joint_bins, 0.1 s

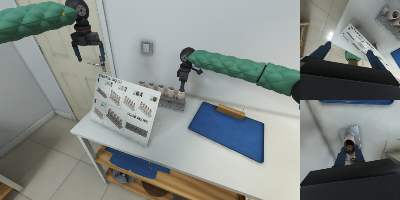R joints 85 40 -88 90 86 -89 -21, 872 -209 158, 0 0 -100, -94 33 0, 26. L joints 105 51 -92 97 -80 98 -133, 806 300 374, 0 0 -100, 0 -100 0, 110. Torso joints 729. Base. Camera 153 2 639, 77 0 -63, 0 -100 0

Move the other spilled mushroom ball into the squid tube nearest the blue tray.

127 128 128 128 127 129 128 59 128 128 128 128 128 128 128 255 129 128 128 128
